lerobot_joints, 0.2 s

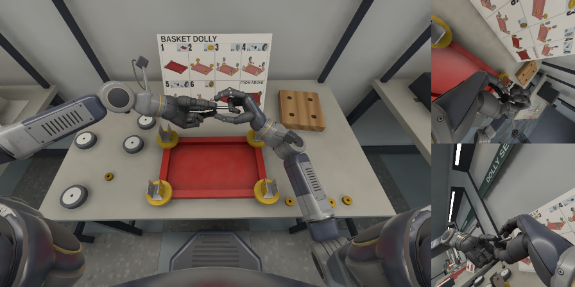R joints 64 16 -76 96 125 -45 -36, 466 -9 225, 0 100 -1, 82 1 57, 35, tips 15 22 125, 23 71 126, 6 71 126, -10 40 66, -21 40 59. L joints 56 80 -93 107 109 -39 115, 464 11 225, 0 -100 2, -39 1 92, 18, tips 15 -30 124, 24 -62 126, 6 -63 125, -10 -42 56, -22 -42 51. Torso joints 551. Base. Head 0 57. Camera 103 1 598, 54 0 -84, 0 -100 0
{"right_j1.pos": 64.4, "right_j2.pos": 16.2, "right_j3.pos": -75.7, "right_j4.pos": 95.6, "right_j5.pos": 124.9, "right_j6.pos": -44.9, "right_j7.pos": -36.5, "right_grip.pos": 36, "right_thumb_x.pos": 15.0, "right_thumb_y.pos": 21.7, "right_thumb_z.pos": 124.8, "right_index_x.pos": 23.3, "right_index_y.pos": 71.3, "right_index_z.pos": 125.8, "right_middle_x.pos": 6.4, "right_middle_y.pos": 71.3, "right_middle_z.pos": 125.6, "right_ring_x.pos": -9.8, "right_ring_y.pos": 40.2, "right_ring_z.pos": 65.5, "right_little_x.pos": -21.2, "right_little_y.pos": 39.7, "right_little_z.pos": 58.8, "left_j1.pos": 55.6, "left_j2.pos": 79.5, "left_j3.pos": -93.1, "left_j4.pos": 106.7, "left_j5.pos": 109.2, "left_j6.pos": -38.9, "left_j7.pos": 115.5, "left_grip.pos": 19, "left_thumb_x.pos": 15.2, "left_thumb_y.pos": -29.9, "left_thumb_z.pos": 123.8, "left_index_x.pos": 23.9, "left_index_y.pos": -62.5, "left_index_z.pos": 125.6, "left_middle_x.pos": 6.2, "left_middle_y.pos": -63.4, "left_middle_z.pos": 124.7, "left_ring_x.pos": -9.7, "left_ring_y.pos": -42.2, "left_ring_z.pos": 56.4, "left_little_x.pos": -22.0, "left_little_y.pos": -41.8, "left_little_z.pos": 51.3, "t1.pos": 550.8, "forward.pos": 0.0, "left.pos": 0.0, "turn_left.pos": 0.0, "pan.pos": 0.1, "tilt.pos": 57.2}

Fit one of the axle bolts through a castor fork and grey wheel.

{"right_j1.pos": 67.6, "right_j2.pos": 16.5, "right_j3.pos": -75.3, "right_j4.pos": 95.5, "right_j5.pos": 124.7, "right_j6.pos": -48.2, "right_j7.pos": -34.9, "right_grip.pos": 37, "right_thumb_x.pos": 15.0, "right_thumb_y.pos": 21.2, "right_thumb_z.pos": 124.8, "right_index_x.pos": 23.3, "right_index_y.pos": 72.2, "right_index_z.pos": 125.8, "right_middle_x.pos": 6.4, "right_middle_y.pos": 71.3, "right_middle_z.pos": 125.5, "right_ring_x.pos": -9.8, "right_ring_y.pos": 40.3, "right_ring_z.pos": 66.1, "right_little_x.pos": -21.1, "right_little_y.pos": 39.2, "right_little_z.pos": 59.3, "left_j1.pos": 55.6, "left_j2.pos": 79.6, "left_j3.pos": -93.1, "left_j4.pos": 106.7, "left_j5.pos": 109.2, "left_j6.pos": -38.9, "left_j7.pos": 115.5, "left_grip.pos": 4, "left_thumb_x.pos": 17.2, "left_thumb_y.pos": -49.2, "left_thumb_z.pos": 117.5, "left_index_x.pos": 21.9, "left_index_y.pos": -51.4, "left_index_z.pos": 122.4, "left_middle_x.pos": 5.5, "left_middle_y.pos": -55.2, "left_middle_z.pos": 121.5, "left_ring_x.pos": -9.9, "left_ring_y.pos": -41.5, "left_ring_z.pos": 56.5, "left_little_x.pos": -21.4, "left_little_y.pos": -41.1, "left_little_z.pos": 52.0, "t1.pos": 550.8, "forward.pos": 0.0, "left.pos": -0.1, "turn_left.pos": 0.0, "pan.pos": 0.1, "tilt.pos": 57.1}
